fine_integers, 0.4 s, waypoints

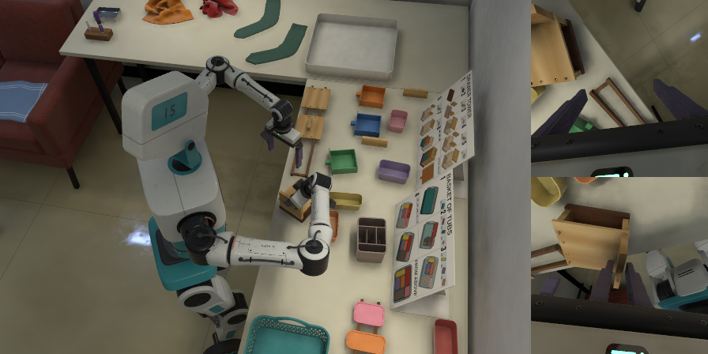R 392 -1 903, -26 43 -87, -86 -52 0, 24. L 438 196 909, 0 0 -100, -51 86 0, 128. Base. Camera 90 -960 2470, 13 57 -81, 95 -31 -7
39153,-93,90278,-24465,13840,6544,2374,43832,19628,90909,-8301,30270,22,12794,0,0,0

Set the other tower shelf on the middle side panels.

39165,-25,95308,-24458,13843,6539,2374,43824,19632,90905,-8302,30270,23,12794,-22,-2,1
